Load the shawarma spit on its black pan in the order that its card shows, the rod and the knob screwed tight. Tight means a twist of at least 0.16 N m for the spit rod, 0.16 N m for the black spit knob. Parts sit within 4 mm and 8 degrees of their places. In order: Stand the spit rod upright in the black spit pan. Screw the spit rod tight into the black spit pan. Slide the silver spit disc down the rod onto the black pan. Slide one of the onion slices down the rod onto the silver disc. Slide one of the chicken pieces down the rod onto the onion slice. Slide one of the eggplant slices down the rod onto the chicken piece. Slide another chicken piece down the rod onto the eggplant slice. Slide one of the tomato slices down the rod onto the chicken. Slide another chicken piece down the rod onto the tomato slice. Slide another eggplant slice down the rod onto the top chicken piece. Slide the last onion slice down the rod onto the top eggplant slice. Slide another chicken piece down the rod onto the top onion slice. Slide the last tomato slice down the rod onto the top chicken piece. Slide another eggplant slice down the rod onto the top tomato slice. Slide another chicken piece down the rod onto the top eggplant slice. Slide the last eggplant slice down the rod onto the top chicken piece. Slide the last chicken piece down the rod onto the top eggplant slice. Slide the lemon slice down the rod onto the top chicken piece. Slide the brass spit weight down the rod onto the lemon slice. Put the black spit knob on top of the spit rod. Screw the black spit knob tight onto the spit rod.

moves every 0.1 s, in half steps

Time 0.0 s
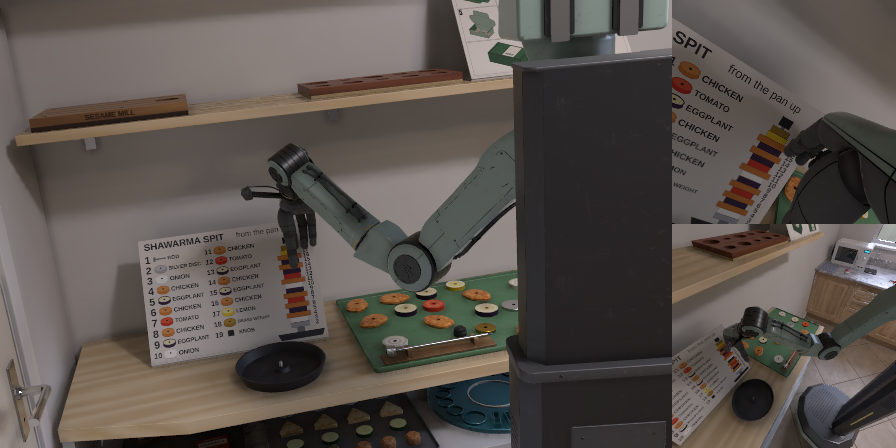C516 R464627646500600500500500600115t519487648i527625649m505626650r484626645e530613575

hold
B496500495
B485500484
B475501472
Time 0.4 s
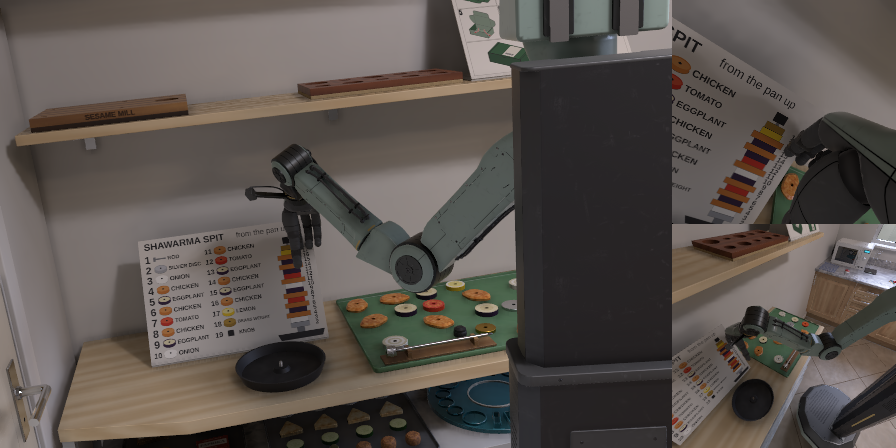C516 R467628647500600499502500600115t519487648i527625649m505626650r484626645e531613573

R503494492 B473501469
B480500478
R498502501
hold
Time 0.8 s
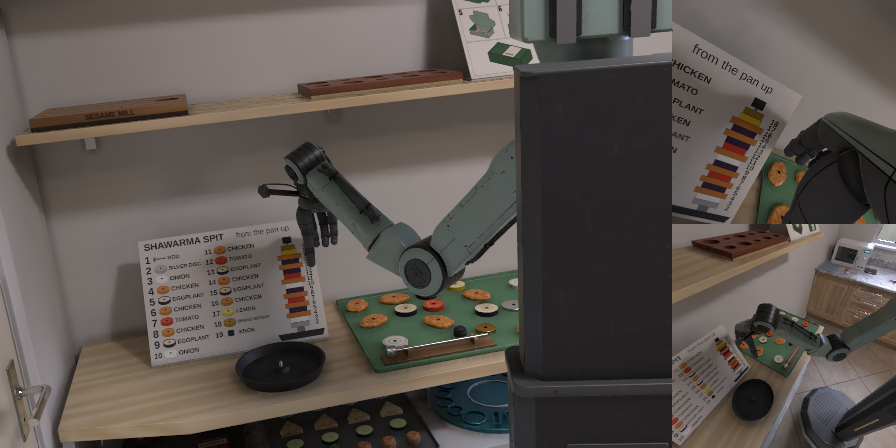C516 R475626644500600500509500600115t519487648i527625649m505626650r484626645e535613568

hold
R502500504
hold
hold
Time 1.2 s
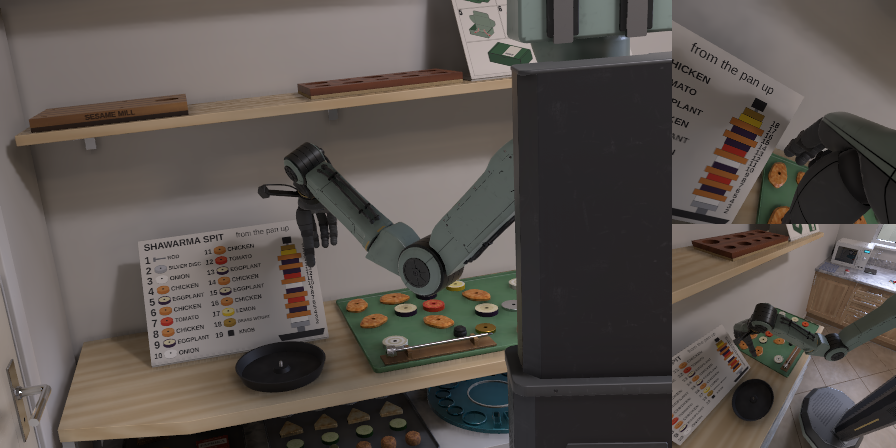C516 R475627645500600500509500600115t519487648i527625649m505626650r484626645e535613569

hold
hold
R499502503
hold
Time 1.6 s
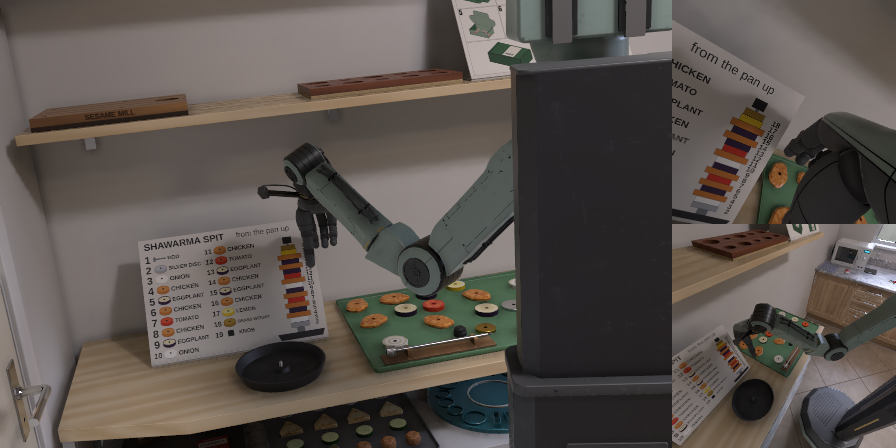C516 R475627646500600500509500600115t519487648i527625649m505626650r484626645e535613569

hold
Ri498500500m500489500r500496501
Ri496500500m500459491r499473498
Ri494500499m501435465r501432476
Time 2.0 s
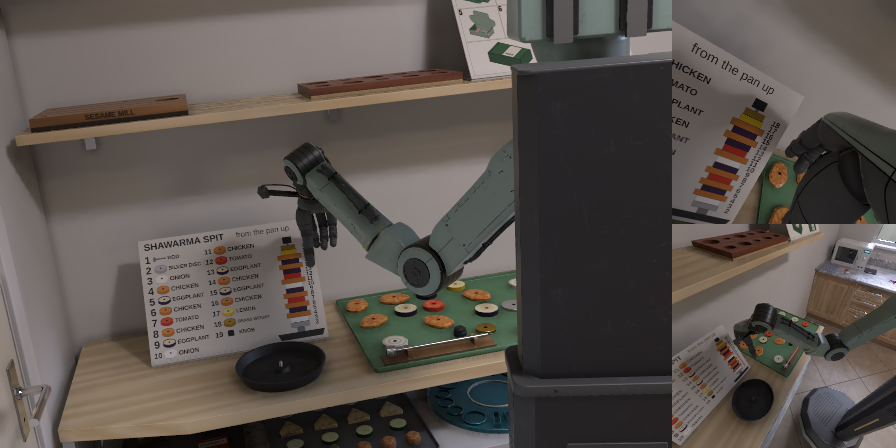C516 R475627645500600500509500600105t519487648i524625649m505597646r483608645e535613569

Ri494500499m503443447r503430446
Rm501470455r504456440
Rm500494477r502488459
Rm501499490r500501486
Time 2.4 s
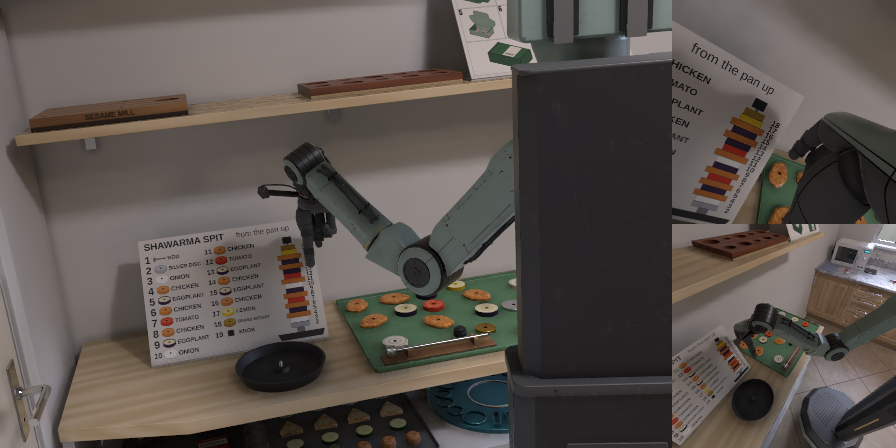C516 R475627645500600500509500600083t520487648i519625648m507554594r487548583e535613569

Rm501499495r500500495
R503500501t500501500i500494502
R512504497501500502500t500504501i500489502
R524508495500498504500t500507501i500487501
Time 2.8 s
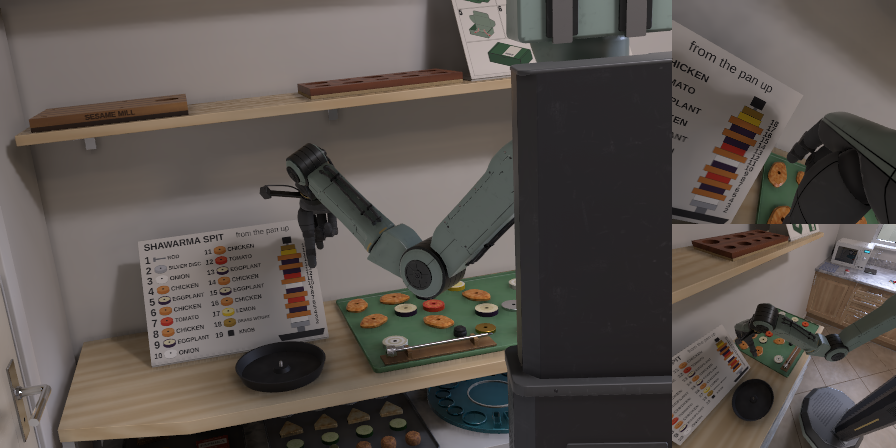C516 R477628645499600500509500600076t520489648i520616650m508553590r487548580e536614568

R547518489500494506500t500510501i500488500
R572528486500494511500t500511500i500490500
R588536482501492513500t500511500i500490498
R596536480501492513500t500510500i500489492
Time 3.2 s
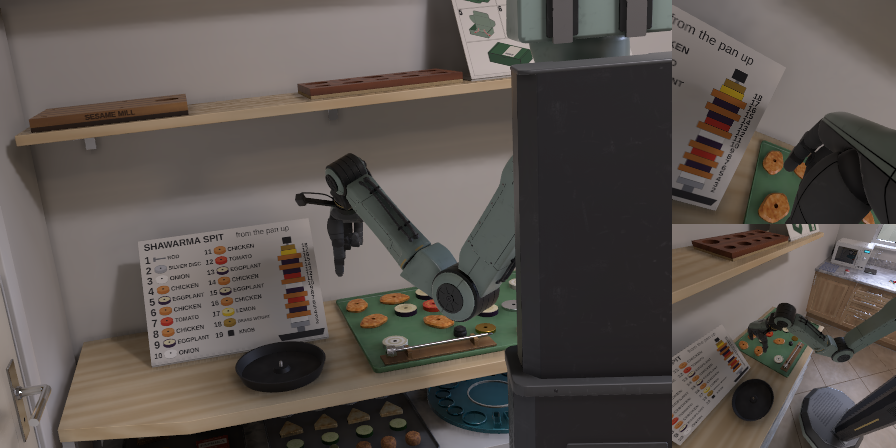C516 R493634642491600501503500600055t520503649i520602649m508553590r487548580e550625563

R596538480500492515500t500509499i501489486
R594538481500490515500t500510494i502491483
R596540482499490513500t500511486i502491488
R596538482499492513500t502511482i502491495
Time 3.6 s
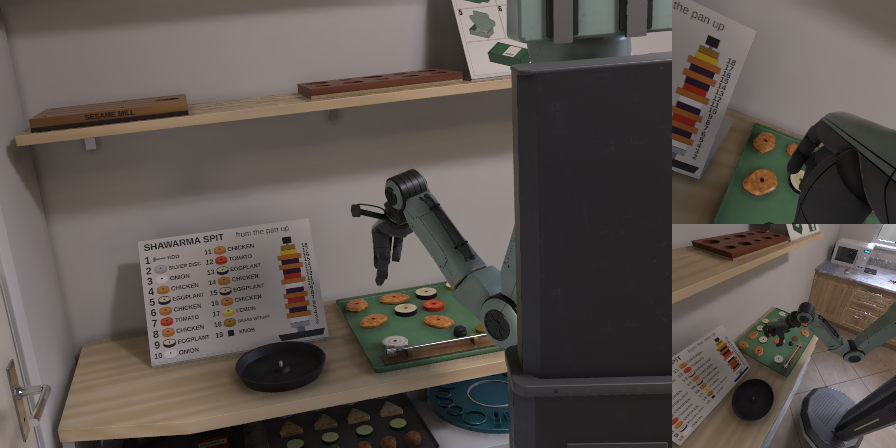C516 R514642637479598500496500600034t520517639i522588631m508553590r487548580e570635551

R594538481499492513500t502509486i502490499
R594540481497492514500t501509493i501490500
R594538481497492514500t500509498i500495500
R594538481499492513500t500509499i500495500
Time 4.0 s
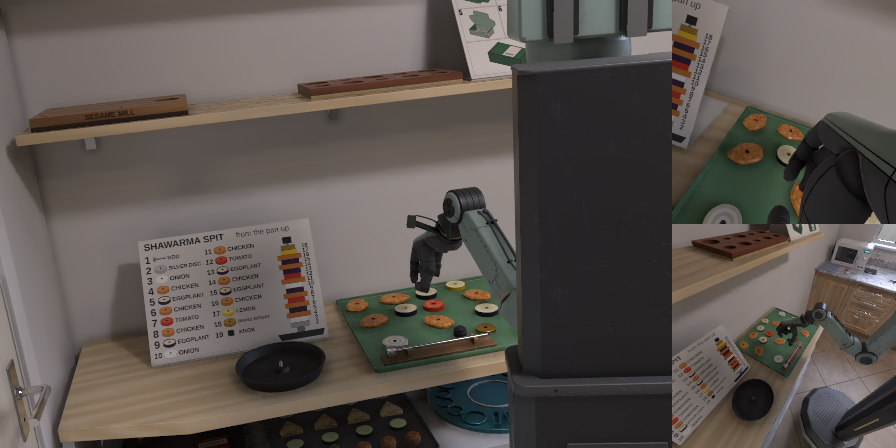C516 R534650633468595497489500599018t522529629i523578631m508553590r487548580e585639537

R592538482499492513500
R588536483498492512500t500506500
R585536485498492512500t500499500m500500499
R583536486498494512500t501502499i501494498m500500498r500500498
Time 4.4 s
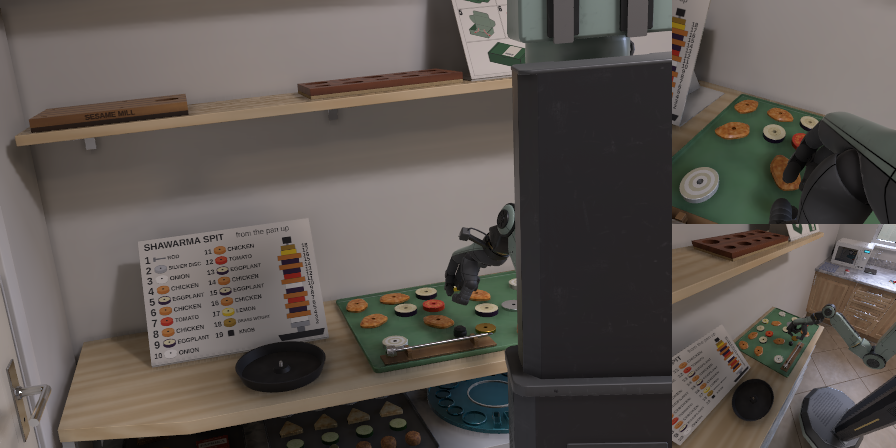C516 R554658629459591493482499598011t522534629i524575630m508553590r487548580e589640525

R582536484496494510500t500499500i500499500m499500500r500500499
R582536484496492510500t500503500r500500501
R572532486497492510500t500502499i500499500r500500501
R550524490499496507500t501508497i501494497m500500497r500501497
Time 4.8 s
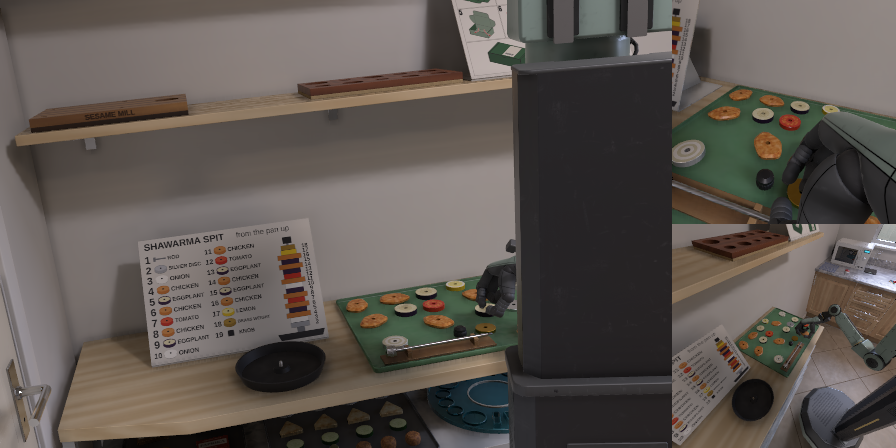C516 R570665626451587490477499597007t522536628i524573630m507553590r487548580e588640523

R528514495499498503500t500501500i500501500m501500500r500501500
R510506498t500501501r500500501
Rm500500502
R500500500
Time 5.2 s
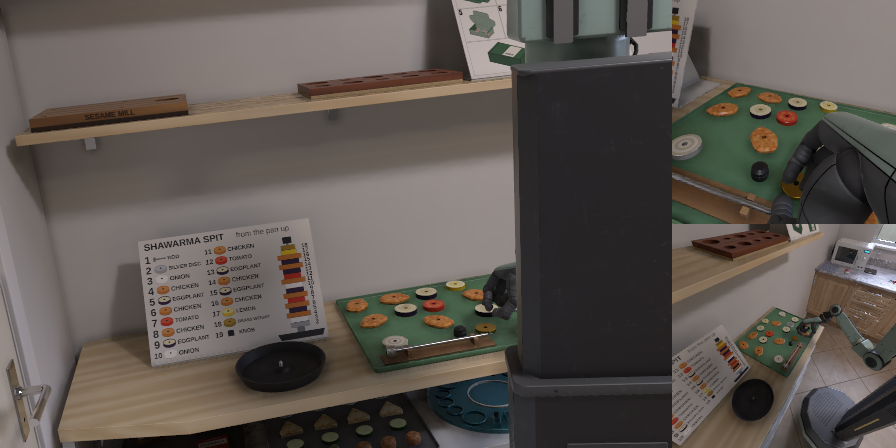C516 R572667625451587489477499597006t523538628i524574630m508552590r487549580e588640523

hold
R497506499
R492518497
R487532495
R481546495498502501500
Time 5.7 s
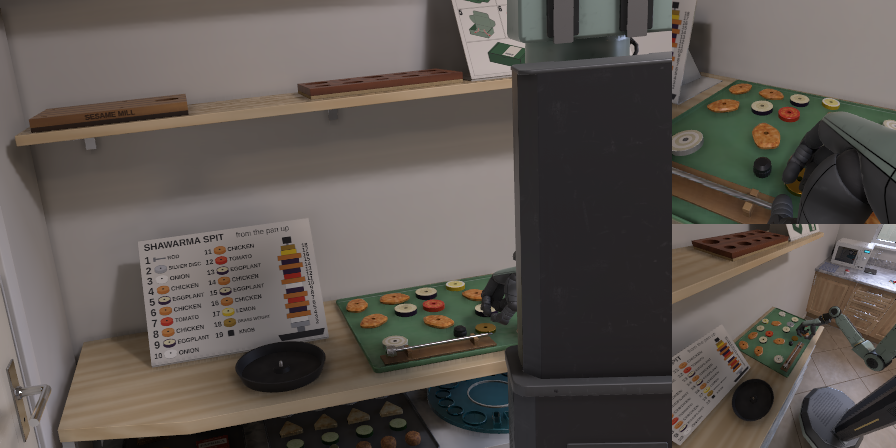C516 R571671625451587489477500597006t523538628i524574630m508552590r487549580e588640521

R478550494
R480540493
R485526495t500504500i500498500
R492514497t500506500i501496500
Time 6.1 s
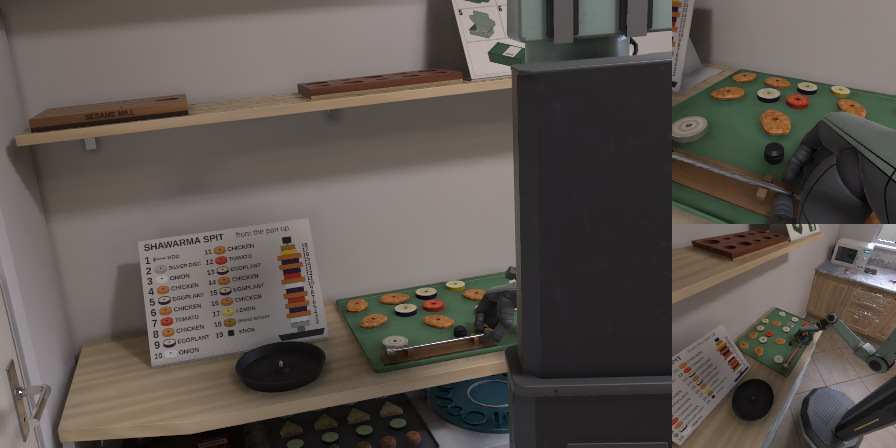C516 R566679623451586488477501597005t522539629i524574630m508552590r487549580e587640518

R497506499
R498504501i501496500
Rt500502500i500496500
Rt500502500i500496500
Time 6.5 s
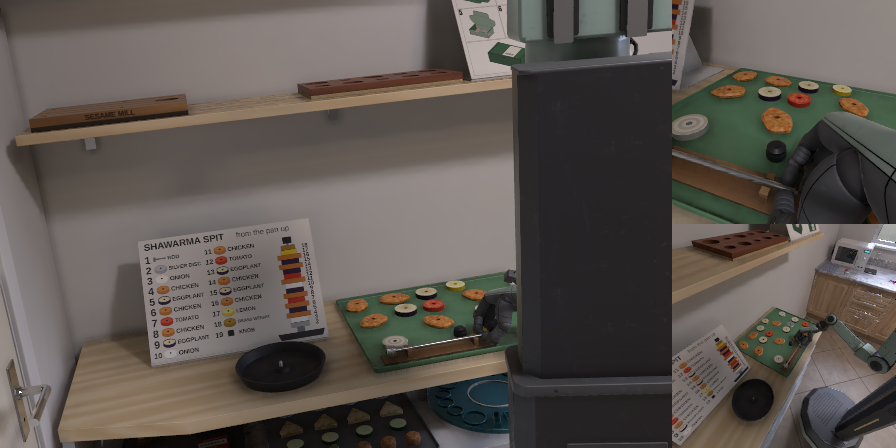C516 R566680623451586488478500597000t523544629i525569630m508552589r487549580e587640518

Rt500499500i499500500
Rt500502498i500497498m500500498r500500498
Rt501506497i501495497m500500496r500500496
R499498498t501508496i502493496
R497486499i501494497m500500496r500500496
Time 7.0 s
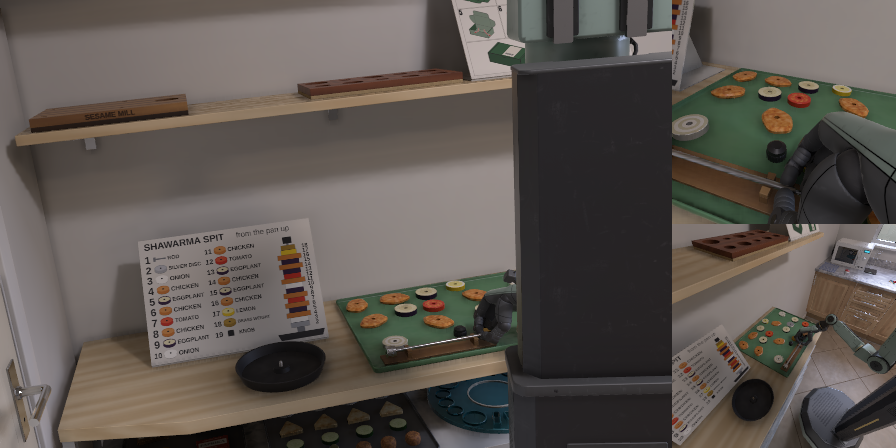C516 R566680623451586488478500597000t523545628i525567630m508553586r487549576e587640518

R495468498501500497500t500507497i501493497m500500496r500500497
R488446498500500496500m500500496r500500497
R481428497500500496500m500500496r500501497
R474414494500500496500t501507497i501492497m500500496r500501497
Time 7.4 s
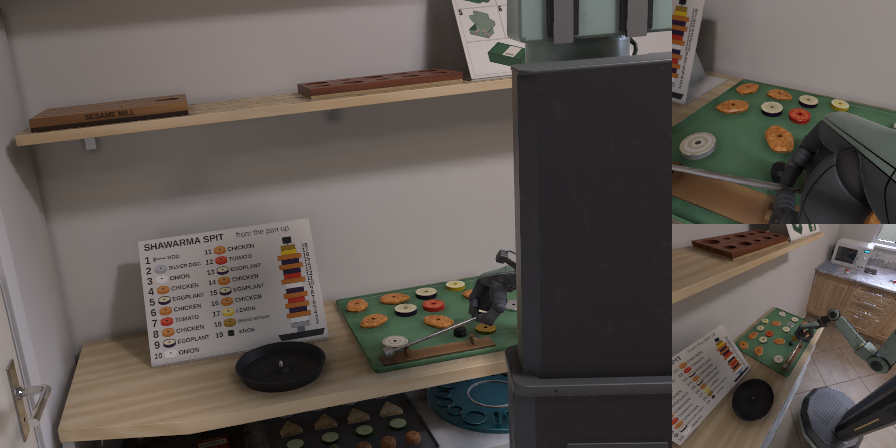C516 R563667623454588489478500598000t522546628i525567630m508553581r487549572e588640518

R465410493500500496500
R455412490500498496500t501508496m500500497r500501497
R448416489500498496500
R439422488500498496500m500501498r500501497
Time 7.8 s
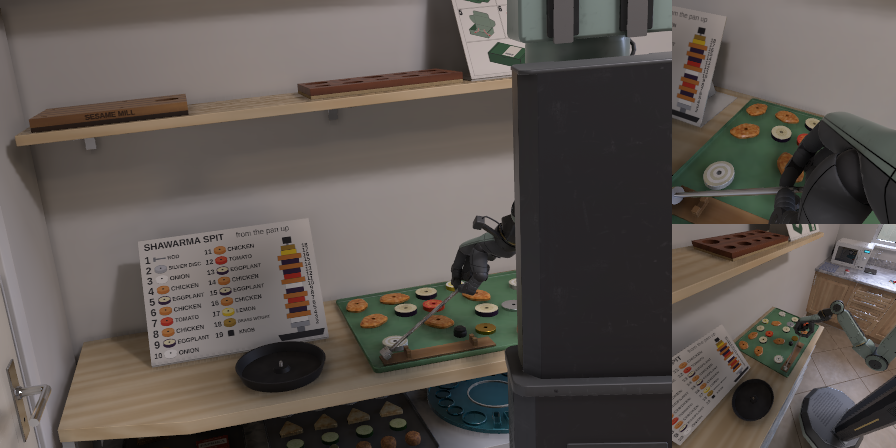C516 R553648620458590490478500598000t522546628i525567631m508553577r487550569e589640522

R431426485501498497500
R426434483501500497500
R420442483500500496500
R414452481500498496500
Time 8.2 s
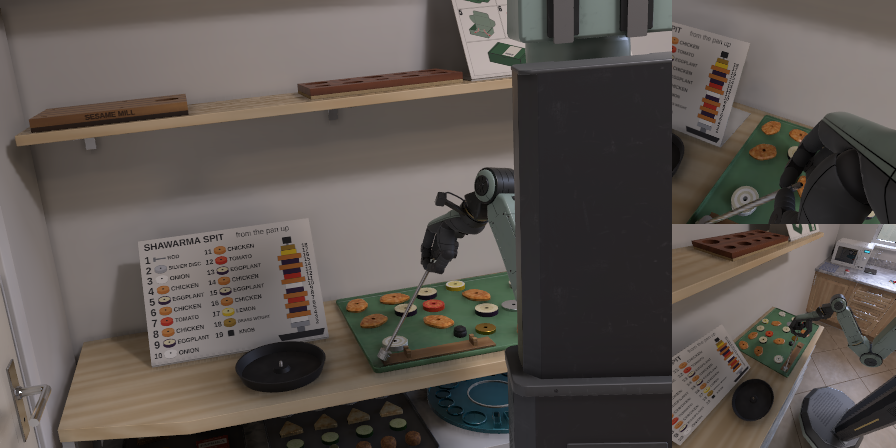C516 R536634617462592492478500598000t522546628i525567631m508554577r487551567e588640530

R412460480t501508497i502492495m500500499r500501500
R409470479499498498500
R414474481500500496500
R431468485
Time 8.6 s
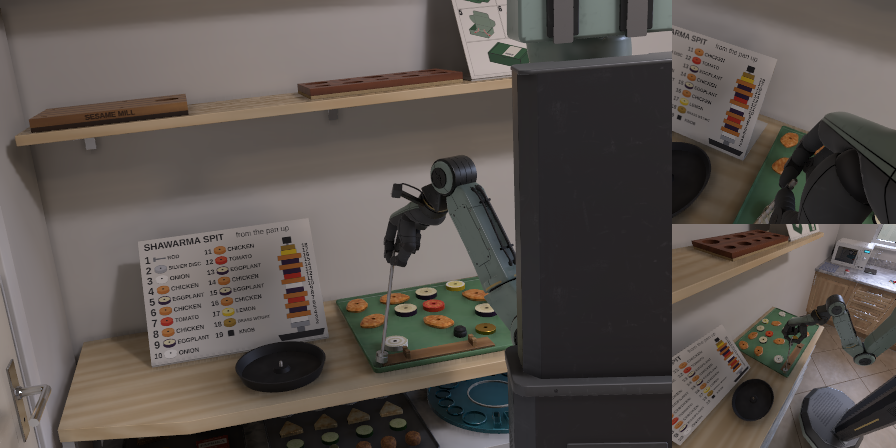C516 R516627612465593492478500598000t522546628i525567631m508554576r487552567e581639539

R446462490500496500500
R457458494502486499500
R460464497502478499500
R459480500502470499500
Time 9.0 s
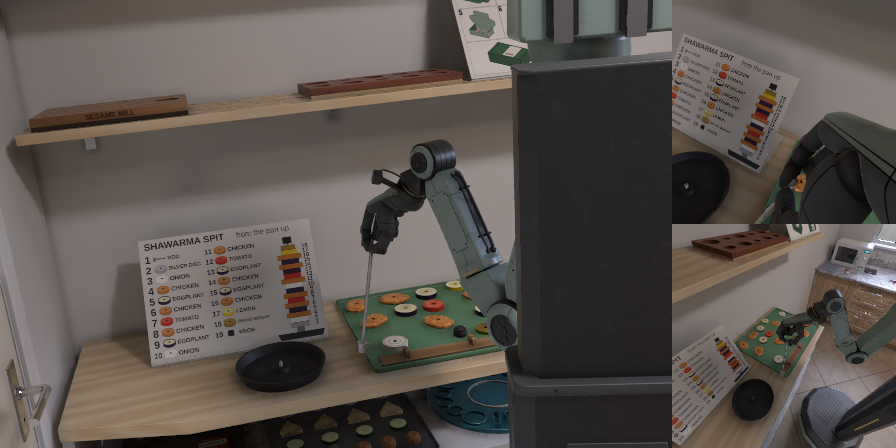C516 R506619611467594489467499594000t522546628i525567631m508554576r487552567e572636548

R457494500501464497500
R457498500504462498500
R457498500504464498500
R457496500504464498500
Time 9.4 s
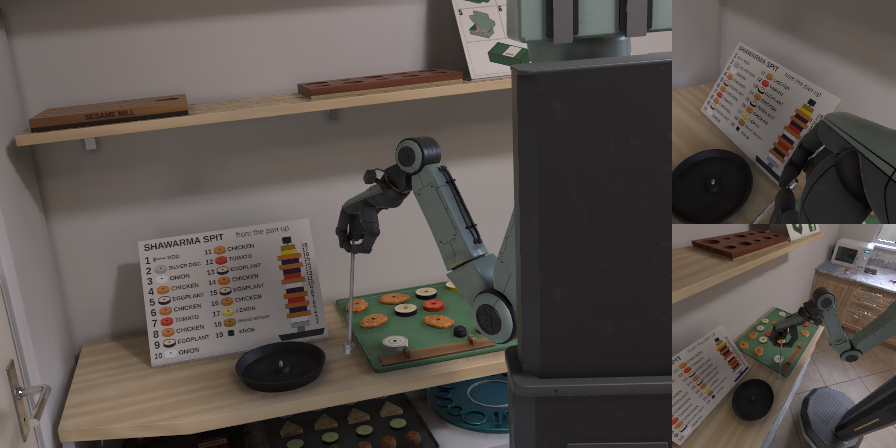C516 R497619610474595483442498581000t522546629i525567631m508554576r487552567e567633555

R457498500504464500500
R459498500504464500500
R458498498503464501500
R456498498503464501500
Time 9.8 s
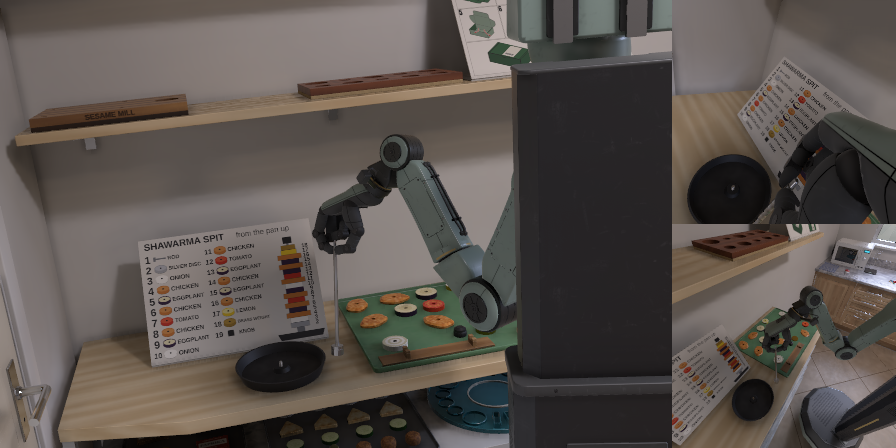C516 R487619610480596479421497562000t522546628i525567631m508554576r487552567e562630561

R457498500504464500500
R457498500505464502500
R457498500505464502500
R458498498504464500500
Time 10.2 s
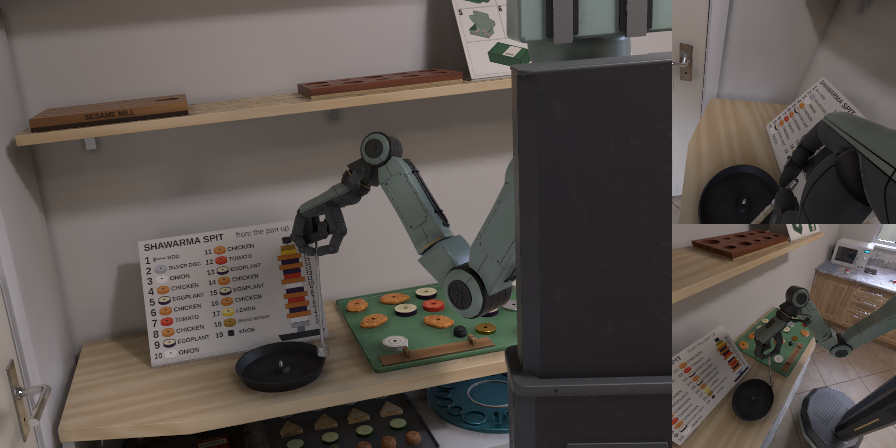C516 R478619610486597478407495537000t522546629i525567631m508554576r487552567e556625567

R458498498503466501500
R456498498503466503500
R456498498504464505500
R459498500503464503500
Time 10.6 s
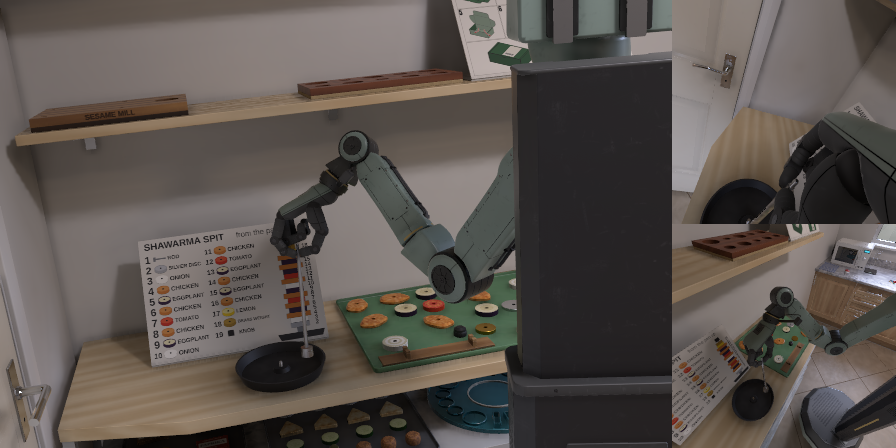C516 R468619609491597478401493509000t522546629i525567631m508554576r487552567e549620572

R459498500505466502500
R458498498505466502500t502507497i501491494
R458498498503464503500
R458496498502464506500
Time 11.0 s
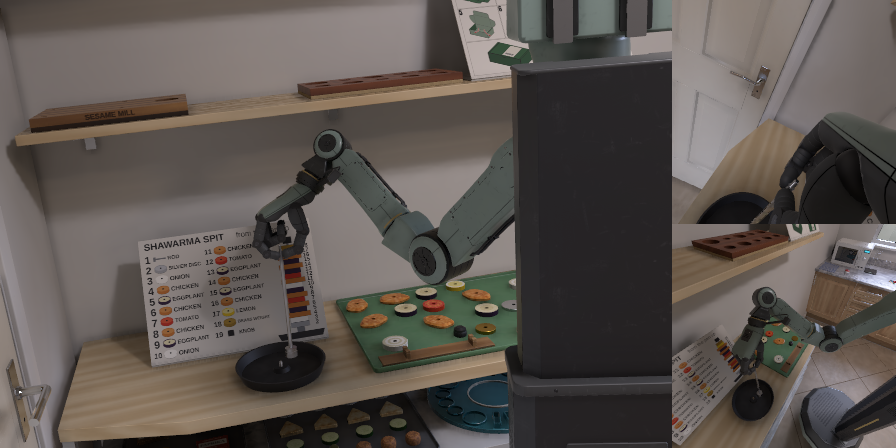C516 R460619609496598479401492485000t522545629i525567631m508554576r487552567e541612578

R461496499504468505500
R467498498503474503500
R478498498501482502500
R491498499501492502500
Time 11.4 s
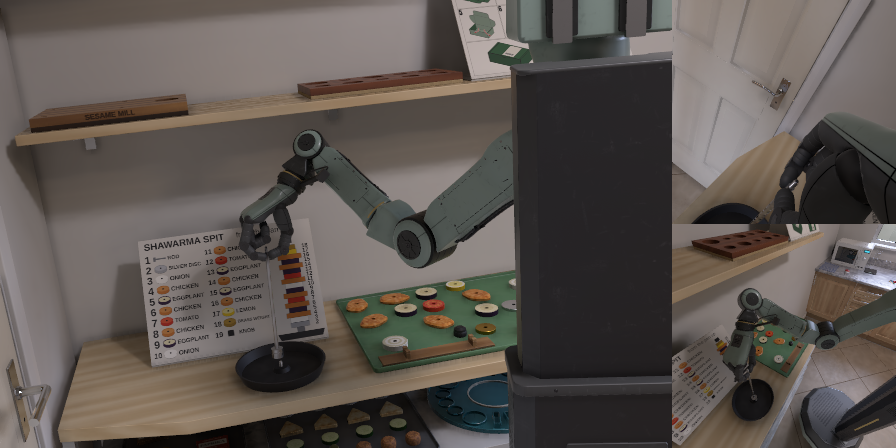C516 R452619609498598480407491464000t522545629i525567631m508554576r487552567e534604581

hold
hold
hold
R501502502
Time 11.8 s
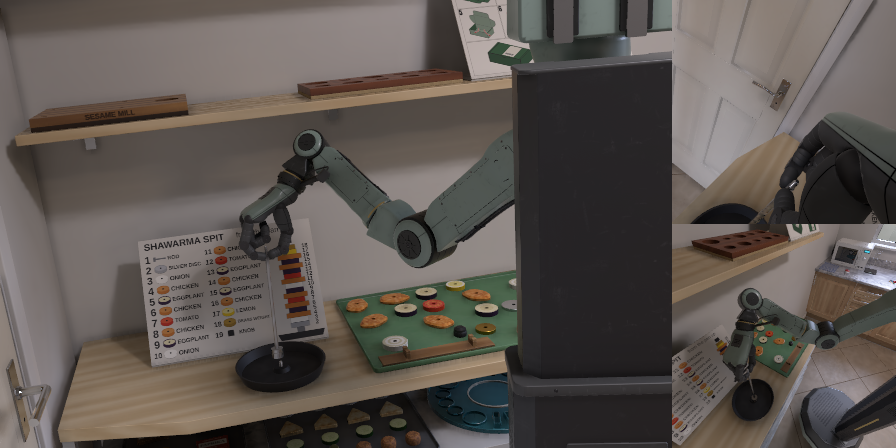C516 R452619609498598480407490464000t522545629i525567631m508554576r487552567e534604581

R501504502503500501500
R502504504504500500500
R502504504
R501504502502500499500
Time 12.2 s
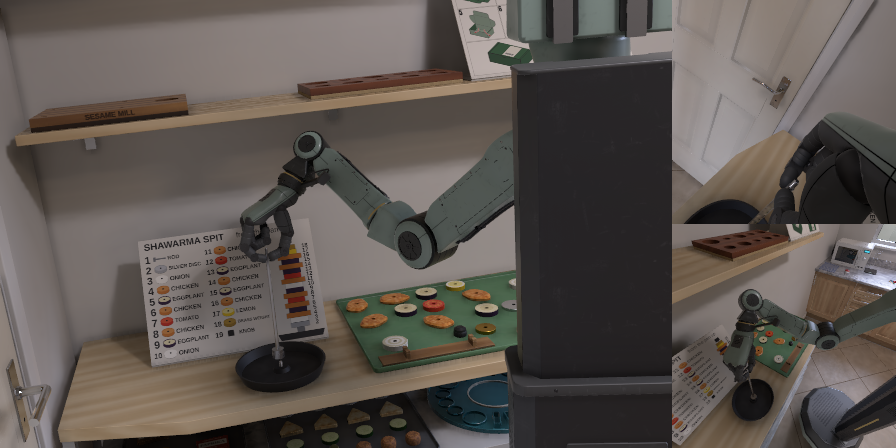C516 R453620610497598482407491463000t522545629i525567631m508554576r487552567e535604581

R501506502504500498500
R501506502504500500500
R501504502
R503504503503500501500
